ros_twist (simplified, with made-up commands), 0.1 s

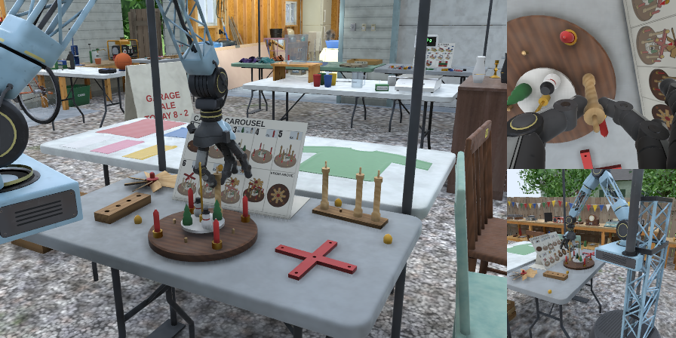R 633 36 139, 6 1 -100, 100 1 6, 9, tips 0 -16 173, 30 94 176, 0 16 176, -30 95 176. Base. Camera -179 -978 578, 65 69 -30, 72 -69 -1

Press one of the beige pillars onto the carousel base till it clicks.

twist: {linear: {x: -0.001, y: 0.004, z: 0.028}, angular: {x: 0.00, y: 0.00, z: 0.00}}
gripper: {position: 0.000}
thumb: {thumb_x: 0.000, thumb_y: 0.000, thumb_z: 0.000}
index: {index_x: 0.000, index_y: 0.000, index_z: 0.000}
middle: {middle_x: 0.000, middle_y: 0.000, middle_z: 0.000}
ring: {ring_x: 0.000, ring_y: 0.000, ring_z: 0.000}
cmd_vel: {linear: {x: 0.000, y: 0.000}, angular: {z: 0.00}}
